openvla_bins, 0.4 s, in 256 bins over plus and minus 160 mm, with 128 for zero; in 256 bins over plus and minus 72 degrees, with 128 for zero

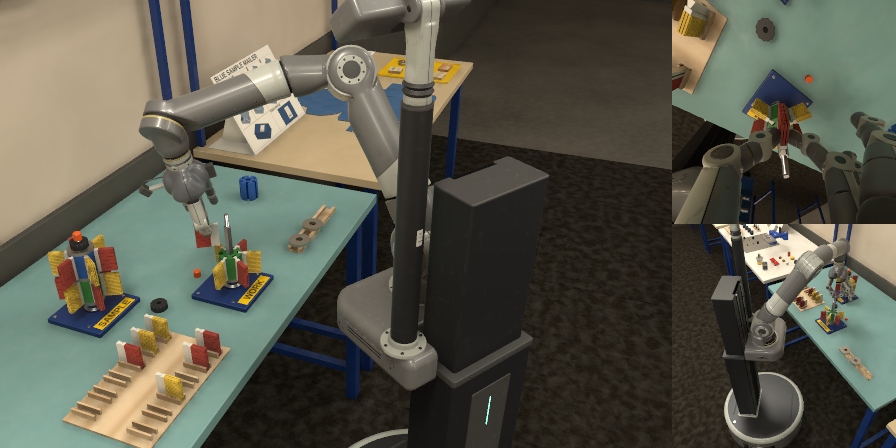R -303 1 1542, 18 75 64, -25 -59 77, 3, tips 0 -15 175, 30 95 176, 0 12 177, -30 95 176. Base. Camera 986, -1 -86 -51

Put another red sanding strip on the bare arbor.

130 139 143 128 134 132 0 128 128 128 128 128 128 128 128 128 128 128 128 128 128 128
